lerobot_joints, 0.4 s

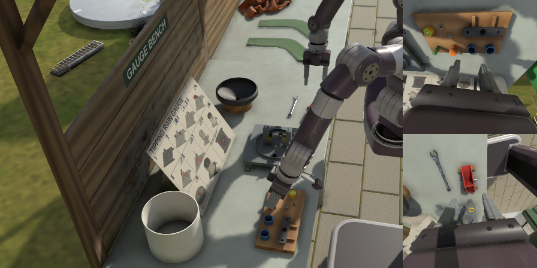R joints 12 -3 52 105 29 33 -127, 336 -186 143, -1 27 -96, -100 0 0, 56. L joints 45 5 57 85 38 27 -90, 381 416 131, 33 -8 -94, 20 98 -1, 44. Torso joints 776. Base. Camera 173 1443 1274, 29 -71 -64, -95 -29 -11
{"right_j1.pos": 12.0, "right_j2.pos": -3.5, "right_j3.pos": 52.3, "right_j4.pos": 105.1, "right_j5.pos": 28.9, "right_j6.pos": 33.1, "right_j7.pos": -127.5, "right_grip.pos": 60, "left_j1.pos": 44.6, "left_j2.pos": 5.1, "left_j3.pos": 57.3, "left_j4.pos": 84.7, "left_j5.pos": 38.3, "left_j6.pos": 27.2, "left_j7.pos": -89.6, "left_grip.pos": 47, "t1.pos": 776.2, "forward.pos": 0.0, "left.pos": 0.0, "turn_left.pos": 0.0}

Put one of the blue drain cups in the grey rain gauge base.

{"right_j1.pos": 12.0, "right_j2.pos": -4.1, "right_j3.pos": 51.7, "right_j4.pos": 105.5, "right_j5.pos": 28.3, "right_j6.pos": 33.8, "right_j7.pos": -126.8, "right_grip.pos": 60, "left_j1.pos": 44.5, "left_j2.pos": 4.4, "left_j3.pos": 56.8, "left_j4.pos": 85.2, "left_j5.pos": 37.6, "left_j6.pos": 27.7, "left_j7.pos": -88.8, "left_grip.pos": 47, "t1.pos": 735.3, "forward.pos": 0.1, "left.pos": 0.0, "turn_left.pos": 0.0}
